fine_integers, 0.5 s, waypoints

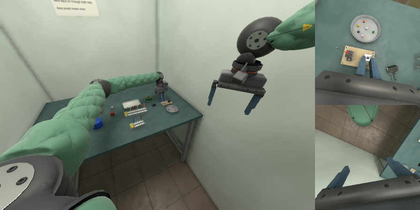R 541 -40 1151, 0 0 -100, 0 100 0, 110. L 908 367 839, -31 -40 -86, -79 62 0, 12. Camera 142 42 1389, 72 36 -59, 45 -89 0
54125,-4033,115081,14,-31399,31,11000,90834,36731,83913,11591,-23837,3151,1218

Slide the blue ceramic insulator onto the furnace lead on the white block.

54121,-3989,115082,5,-31401,23,11000,91560,37465,86963,11598,-23855,3156,2313
